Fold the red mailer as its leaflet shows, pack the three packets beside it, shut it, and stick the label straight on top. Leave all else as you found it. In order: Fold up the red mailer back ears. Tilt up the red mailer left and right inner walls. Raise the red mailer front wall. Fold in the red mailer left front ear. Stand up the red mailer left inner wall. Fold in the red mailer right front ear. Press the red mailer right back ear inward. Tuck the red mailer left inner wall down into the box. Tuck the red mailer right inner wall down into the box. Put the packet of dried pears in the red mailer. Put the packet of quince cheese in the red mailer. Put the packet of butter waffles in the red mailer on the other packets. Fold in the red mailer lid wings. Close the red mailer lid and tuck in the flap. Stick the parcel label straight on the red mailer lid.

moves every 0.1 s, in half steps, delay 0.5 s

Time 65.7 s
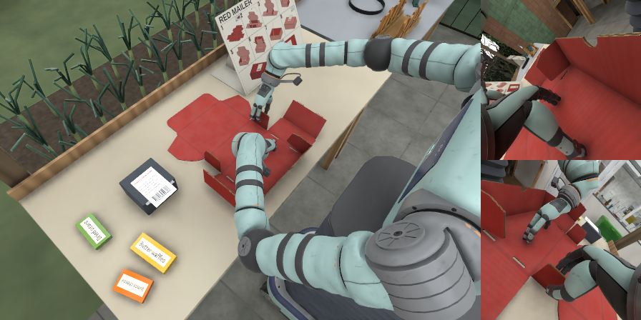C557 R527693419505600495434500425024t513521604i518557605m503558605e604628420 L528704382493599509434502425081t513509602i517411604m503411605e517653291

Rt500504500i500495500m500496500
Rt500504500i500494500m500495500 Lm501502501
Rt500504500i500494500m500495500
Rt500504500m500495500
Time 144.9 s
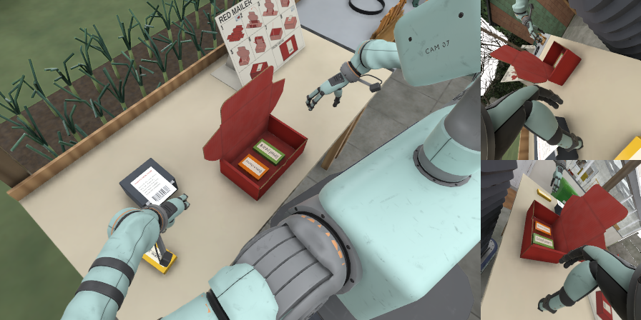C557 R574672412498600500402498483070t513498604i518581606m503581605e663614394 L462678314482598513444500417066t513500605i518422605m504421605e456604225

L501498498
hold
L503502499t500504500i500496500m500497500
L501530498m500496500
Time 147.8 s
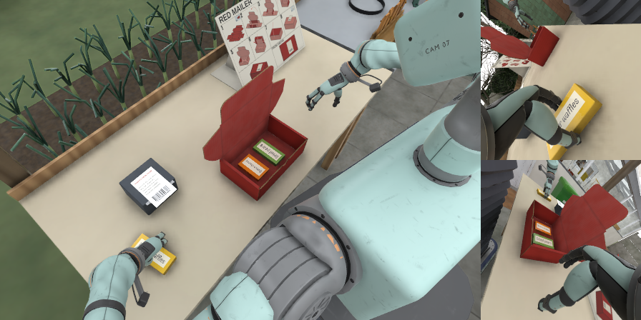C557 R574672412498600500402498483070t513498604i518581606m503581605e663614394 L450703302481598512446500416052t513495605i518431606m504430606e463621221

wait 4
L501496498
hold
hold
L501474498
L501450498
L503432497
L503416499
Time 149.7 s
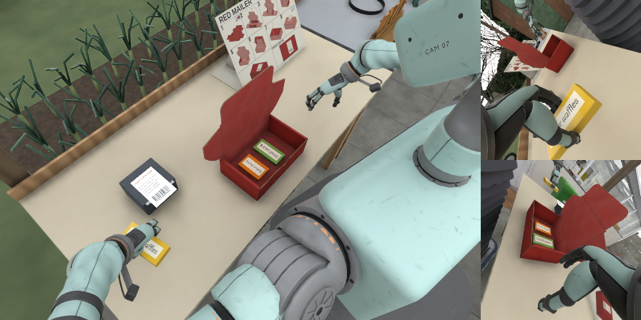C557 R574672412498600500402498483070t513498604i518581606m503581605e663614394 L452678305481598511449500414049t513493604i518432605m504432605e458594222

L555484570502476494500
L552484567502478494500t502487499i499508499
L531488542501486496500
hold
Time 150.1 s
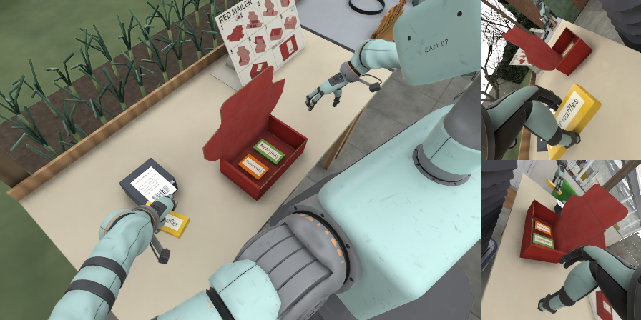C557 R573672412498600500402498483070t513498604i518581606m503581605e663614394 L463675320484598507464501407049t513493604i518432605m504432605e454606228

hold
hold
L501498496t499487499
B500499501
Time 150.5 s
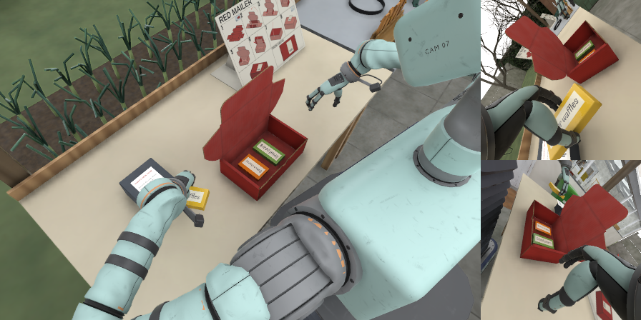C557 R574672412498600500402498483070t513498604i518581606m503581605e663614394 L473672334486599505479502402049t514493605i517432605m503432605e454624238

B496493507
B488482517
B481470528
B475460537
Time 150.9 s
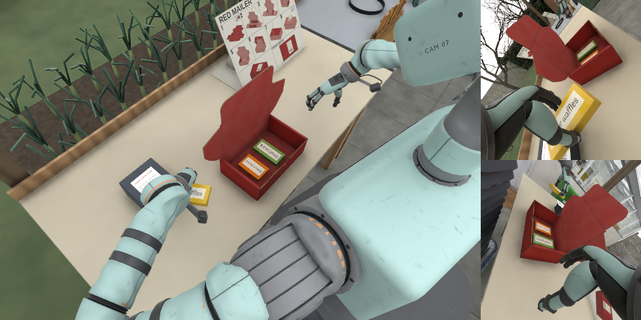C557 R574672412498600500402498483070t513498604i518581606m503581605e663614393 L473672334486599506479503402049t514493605i517432605m503432605e454624238

B472453543
B471451545
B472454543
B475460538
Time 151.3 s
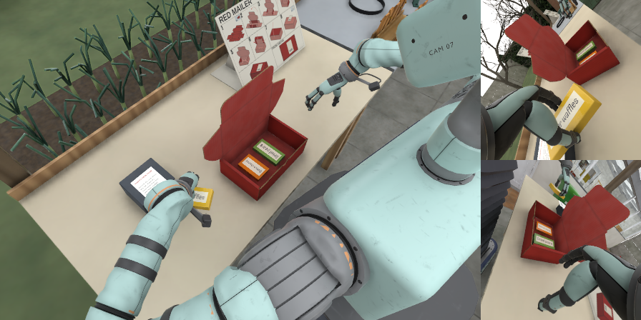C557 R575672412499600500402499478070t513498604i518581606m503581605e667614398 L478673329487599505484503401049t513493604i517432605m503432605e466624233

B481468529
B488480518
B495492507
hold
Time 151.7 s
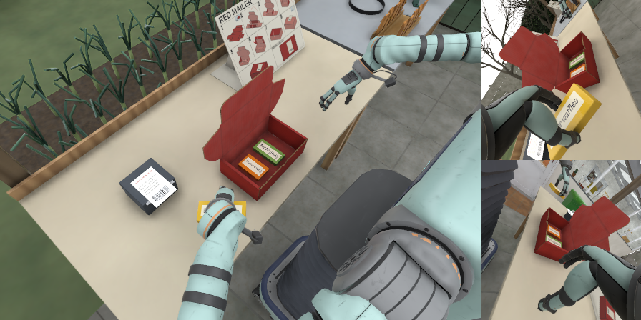C557 R587672415498600499407498464070t513498604i518581606m503581605e677614412 L504672318485599503498503400049t514493604i517432605m503432605e499624222

hold
hold
hold
Lt499487499
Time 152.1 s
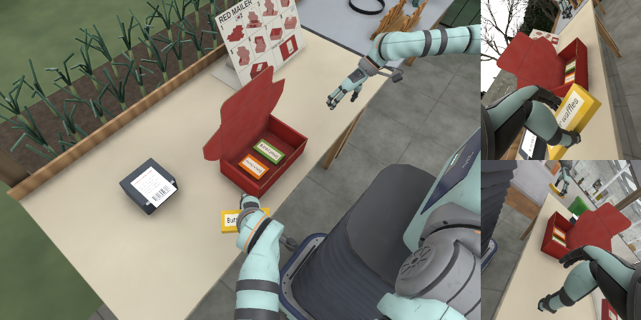C557 R590672416498600499409498459070t513498604i518581606m503581605e680614419 L512672315485599502503503400049t514493604i517432605m503432605e515624218

hold
hold
hold
hold
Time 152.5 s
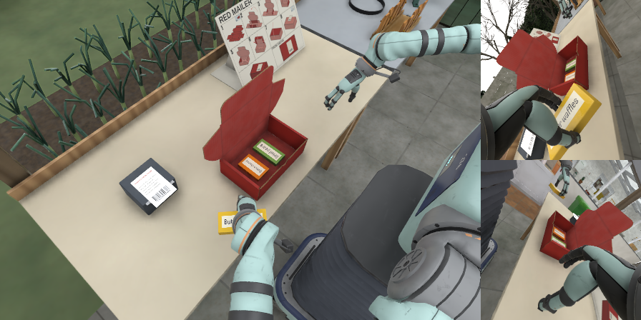C557 R588672415499600499409499460070t513498604i518581606m503581605e680614419 L510672315486599502503503400049t513493604i517432605m503432605e515624218

L513500541499488502500
L529502585498476503500
L533500603498472503500
L533498603498472503500
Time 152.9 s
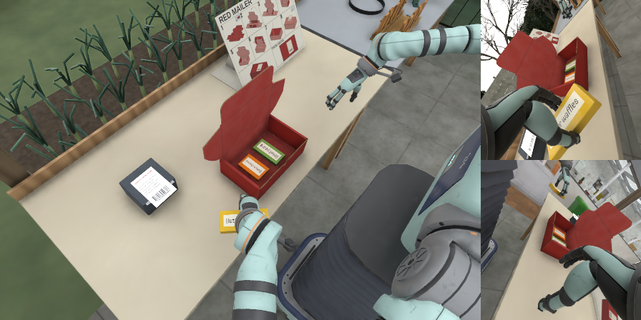C557 R589672416499600499409498460070t513498604i518581606m503581605e681614419 L511672315486599502503503400049t513494604i517432605m503432605e515624218

L533498600499472504500
L533498600499472504500
L532498598499472504500
L532500598498472503500
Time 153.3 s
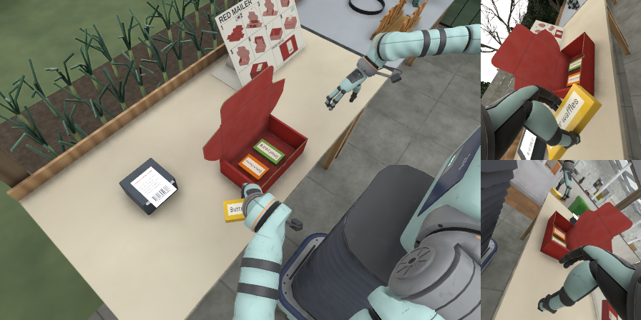C557 R589672416499600499409498460070t513498604i518581606m503581605e680614419 L515673330484599498517501402049t513494604i517432605m503432605e513639236

L534500599498472503500
L531504596499474504500
L523516586501478503500
L514532571501482503500
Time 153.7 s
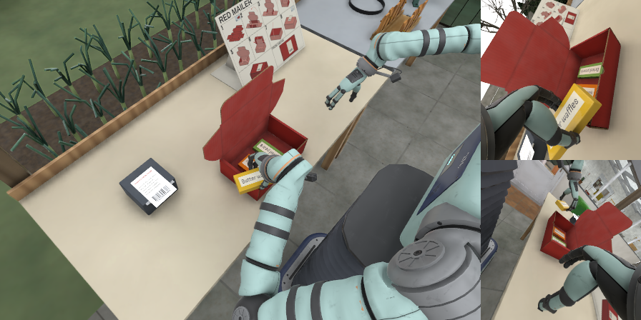C557 R589672416499600499409498459070t513498604i518581606m503581605e681614419 L521674353482598493539500408049t513494604i517432605m503432605e517651266

L500552542502490501500
L491568516
L491572503
L491568499e495498497
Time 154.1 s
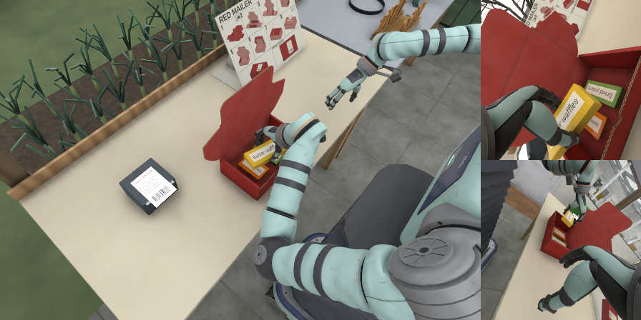C557 R589672416499600499409498459070t513498604i518581606m503581605e681614419 L528676374482598487556499417049t513494604i517432605m503432605e528654291

L494552498e496498499
L497534498
L499516497
hold
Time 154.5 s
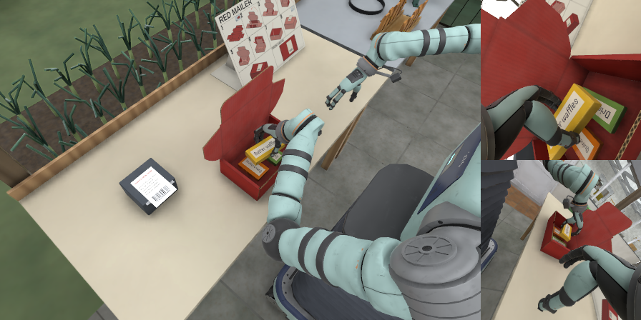C557 R589672416499600499409498459070t513498604i518581606m503581605e681614419 L527692381482597486560500420049t513494604i517432605m503432605e530653295

hold
hold
hold
hold
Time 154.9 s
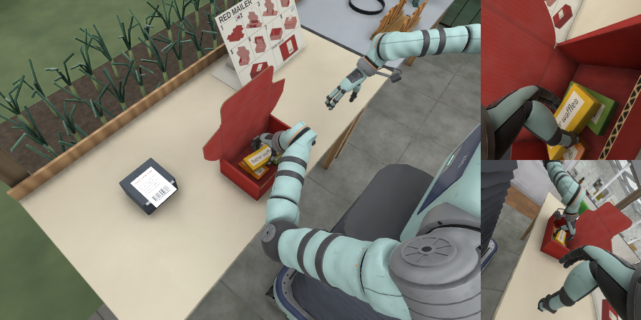C557 R589672416498600499409498460070t513498604i518581606m503581605e681614419 L527699381482597487560500420049t512494604i517432605m503432605e530653295

L501498496
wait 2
L499500497
hold
R495492497502500501500t500504500i500499499m500497500 L499498497t501490500i500506500m500504500
R467468494508498503500t500506500i500497499m500495500 Lt500497500i500502500m500501500
R438440491515494506500i500496500m500495500 L499496497t500501500i500499500m500499500
R425428489519494508500t500502500i500499500m500499500 L499494497t500501500i500499500m500499500
R423430488519494508500t500509500i500494501m500497500 L499486497t500501500i500498500m500498500
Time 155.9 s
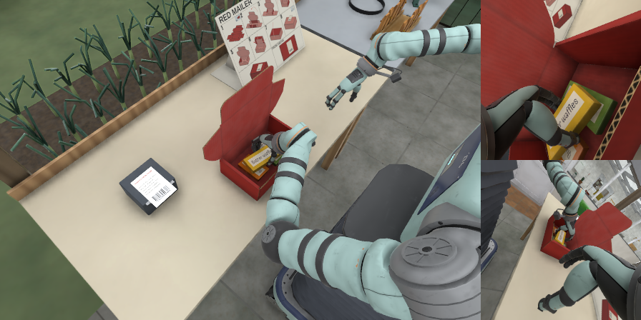C557 R589672416498600499409498459070t513498604i518581606m503581605e681614419 L527699381482597487560500420049t512494604i517432605m503432605e530653295

R428434492518488510500t500501500i500497500m500499500 L501456496t500502500i500498500m500498500
R435438496516482511500 L505428493t500505500i500493500m500493500
R447454502512474511500 L506418495i500492500m500492500e496492509
R459470506508468510500 L503418492t500499500i500497500m500497500e493490510
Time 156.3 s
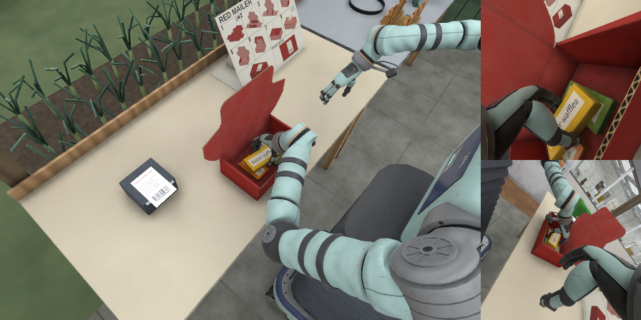C557 R578662415495599509410499456061t513503604i518577605m503576605e672613423 L527699381482597487560500420052t512496604i517431605m503431605e530653295

R467480509503468509500 L490434476499514502500
R473486511502468508500 L474452460499528502500
R476490510502466508500 L465458452499534502500t500498500
R479492510502466508500 L464458451499534502500
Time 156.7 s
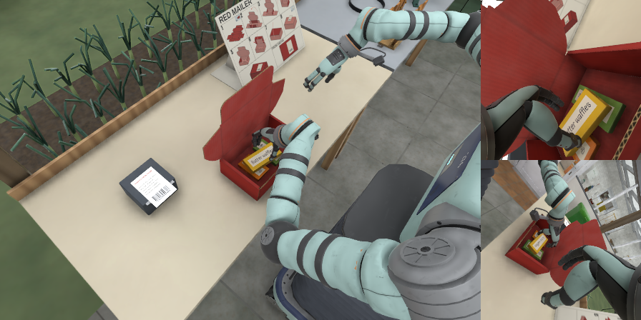C557 R563650415486597519417498444057t513505604i518574605m503575605e659613426 L527686380482598487560500420062t512499604i517425605m503425606e529652295

R482492512502468508500 L465460452500534500500
R485494514501468506500 L467460453500534500500
R485496514501466506500 L467460453499534502500
R485498514500466507500 L467460453499534502500
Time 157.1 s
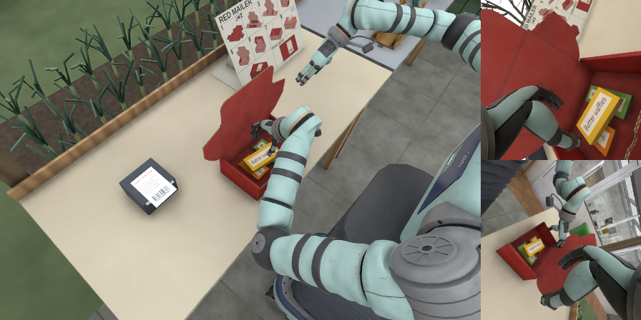C557 R556647418475596515434494425057t513505604i518574605m503575605e652615427 L522674373479597490545501411060t513497604i517425605m503425606e521650287

R484498513500468507500 L465460452500534500500
R484496513501468506500 L465460452500534500500
R482498512501466506500 L465460452500534500500
R480502511501466506500 L466460455500534500500
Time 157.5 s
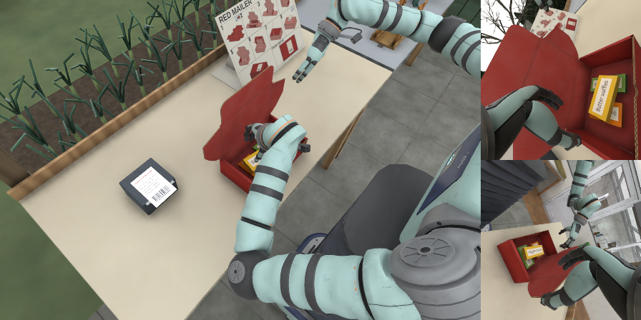C557 R552646421467594507457492410057t513505604i518574605m503575605e644617426 L515665363476597496520501402059t513496604i517425605m503425606e510643274

R475510505502470508500 L468464461499532502500
R469520496502474508500 L471470468499532502500
R468530483502488504500 L473476476502534501500
R470534472502504501500 L476480486504534501500
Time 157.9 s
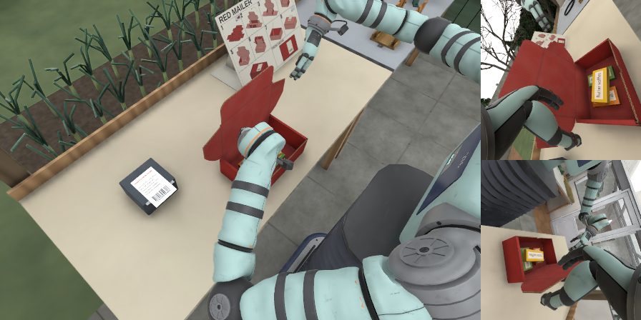C557 R548646424461592497482489402057t513505604i518574605m503575605e634617425 L507657353475597503493501400059t513496604i517425605m503425606e503634259

R474536467500514500500 L478482492504534501500
R477534467500514500500 L481486496503534502500
R488520479502508501500 L481488499506534502500
R497504493 L481490504506534502500
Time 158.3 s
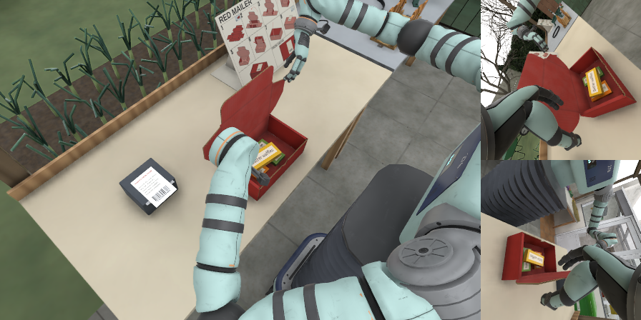C557 R541651423458590490501489401057t513505604i518574605m503575605e622618422 L500650346476597510468501405059t513496604i517425605m503425606e501627251

L481492506506534502500
L483494507506534502500
L484496509504532501500
L485496511506532502500
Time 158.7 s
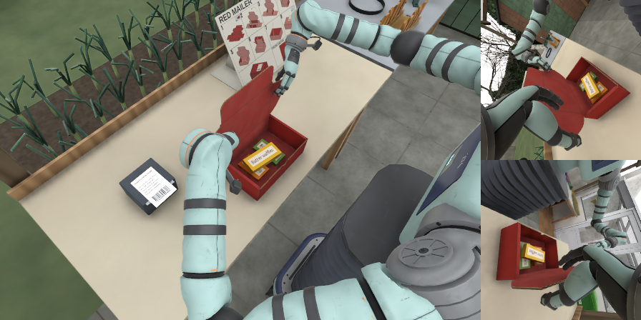C557 R535658417457590494492490401057t513505604i518574605m503575605e621623419 L495647346479596520444505417059t513496604i517425605m503425606e500625250

L485496511506534502500
L485496511506534502500
L484496513506532502500
L485498514506532502500
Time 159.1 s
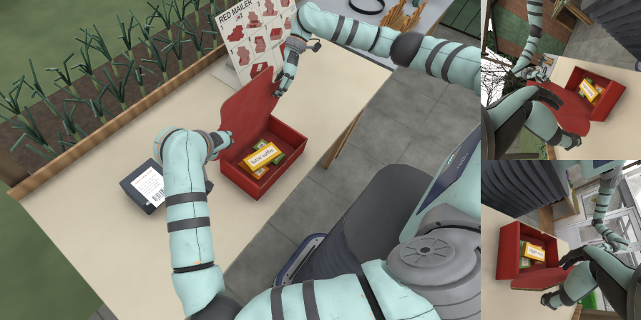C557 R535659417457590494492490401057t513505604i518574605m503575605e621624419 L491647348485595529425508435059t513496604i517425605m503425606e499625255

L485500514506532502500
L487502518506532502500
L493510524506530502500
L500520532506526502500
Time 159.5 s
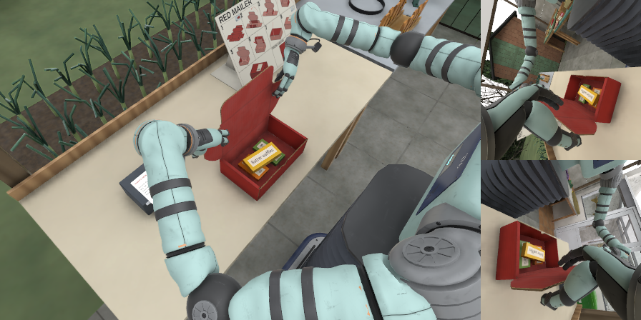C557 R535659417457590494492490401057t513505604i518574605m503575605e621624419 L487646351493593536410510457059t513496604i517425605m503425606e498624264

L513528534
L526534533502496501500
L532536532502486501500
L530532528502486501500
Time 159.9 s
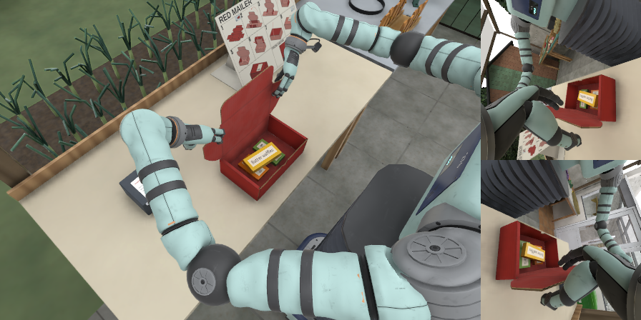C557 R535659417457590494492490401057t513505604i518574605m503575605e621624419 L484648356502591542402511481059t513496604i517425605m503425606e498621276

R502496497 L519520515500492500500
L508504503500496500500
L501498498
hold
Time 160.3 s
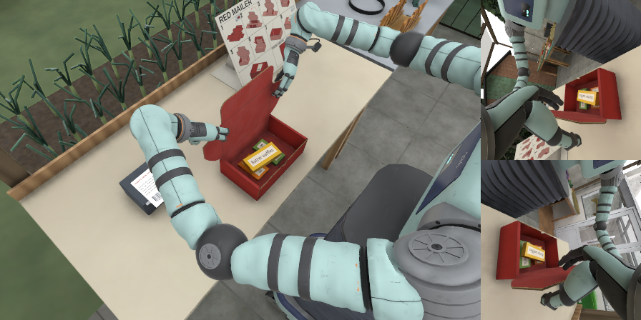C557 R535659418457590494492490401057t513505604i518574605m503575605e621624419 L489656364502590544402511483059t513496604i517425605m503425606e501626282

hold
hold
L504496498
R506498499
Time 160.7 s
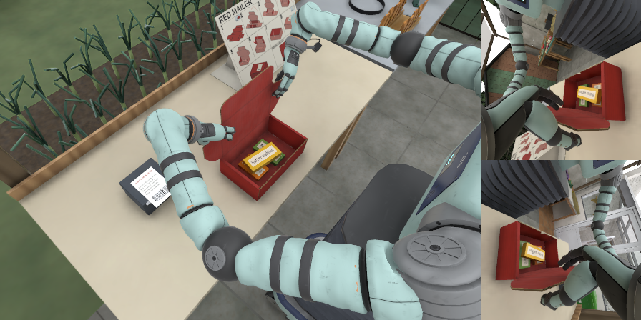C557 R535658417457590494492490401057t513505604i518574605m503575605e621624419 L491659366501590544403511479059t513496604i517425605m503425606e502628282

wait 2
R501496498
hold
R501496496500508500500 L504496498500494500500
R502496494500520500500 L507496500500480500500
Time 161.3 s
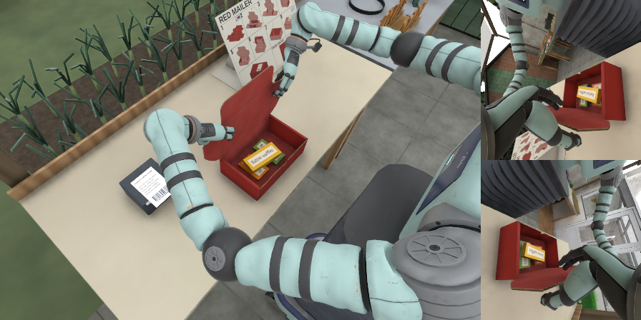C557 R536659418457590494492490401057t513505604i518574605m503575605e622624419 L491659366501590544403511479059t513496604i517425605m503425606e502628282

R503496492500528500500 L509496501500472500500
R504496491500532500500 L512496501500470500500
R501496491500532500500 L510496500502468501500
R501496491499530502500 L511496498502468501500
R505498489500530500500 L511496498500470500500
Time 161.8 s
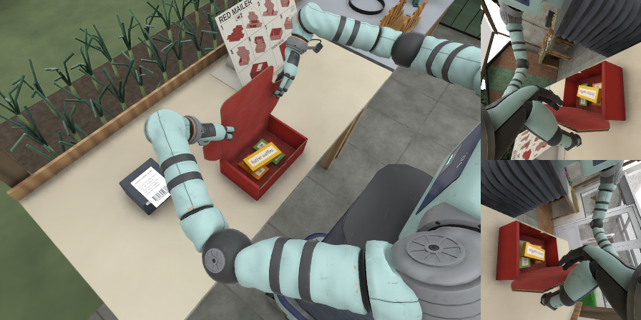C557 R535659417457590497485490402057t513505604i518574605m503575605e624625420 L491659366498590543405511472059t513496604i517425605m503425606e502630280

R505498489502532501500 L511498495500470500500
R505498489502532501500 L512498496499468502500e509516480
R506498487501530498500m500499500 L514498497498468503500e507514486
R505498486502530497500t502501501 L514498497498470503500t502499500e505510489
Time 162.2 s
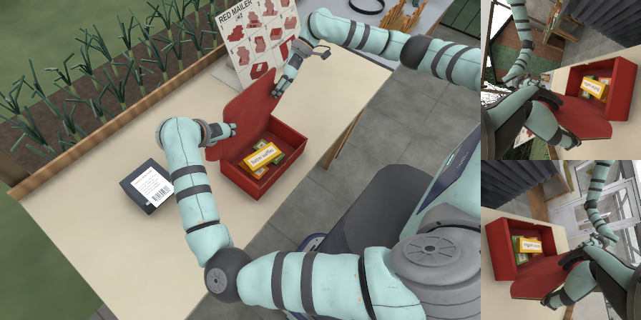C557 R536658416458590507462490408058t513504604i518574605m503575605e631627421 L493659366487590542414511450059t512497604i517425605m503425606e503634272

R503500485505532496500 L514500500496470502500
R501500484505532496500m499500501 L516500501496468502500t503498501m499500500
R500500483504530498500t503502501 L516500501495468504500
R500500483503526495500t502504500i500497500m499499500 L516500501495474504500t502495501i500503500m499501500
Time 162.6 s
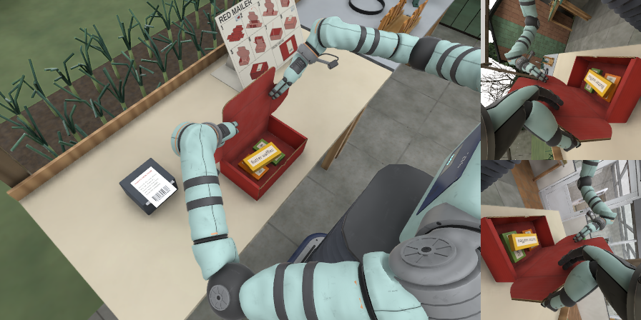C557 R537658414461590518441491420058t511503604i518574605m504575605e637628421 L495659366476590536428509431059t511497604i517425605m504425605e505637267

R501502481505518493500t502512500i500492500m500497499 L517502500492482504500t502487500i500508500m500504500
R503500482505506493500t502520499i500487500m500494499 L518502498492494504500t502479498i500512500m500506499
R507500483502494497500t502520498i500489499m500494499 L519500496498508503500t502478497i500512499m500506499
R509500484500484500500t502521497i500488498m500491499 L516500494500516500500t502479496i500512498m500509499
